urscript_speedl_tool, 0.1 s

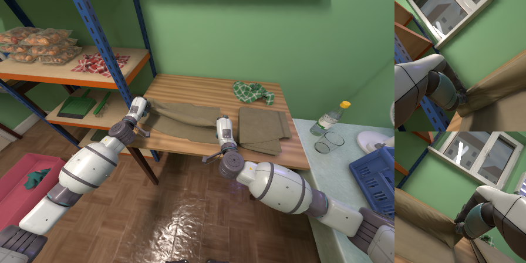R 113 537 472, 2 62 79, 3 -79 62, 0, tips 20 46 153, 30 61 155, 5 60 153. L -284 542 618, 3 62 78, -14 78 -61, 0, tips 22 -40 152, 30 -58 153, 5 -53 151. Base. Head 0 52. Camera 1385, 0 78 62, 100 0 0

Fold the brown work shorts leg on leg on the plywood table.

speedl(in_tool([0.000, -0.041, 0.017, -0.03, 0.00, 0.00]), a=5) # right
rq_move(255) # right
set_thumb([0.000, 0.000, 0.000]) # right
set_index([0.000, 0.000, 0.000]) # right
set_middle([0.000, 0.000, 0.000]) # right
speedl(in_tool([0.006, 0.018, 0.008, 0.04, -0.01, 0.07]), a=5) # left
rq_move(255) # left
set_thumb([0.000, 0.000, 0.000]) # left
set_index([0.000, 0.000, 0.000]) # left
set_middle([0.000, 0.000, 0.000]) # left
set_base([0.000, 0.000, 0.00])
set_head([0.00, 0.00])
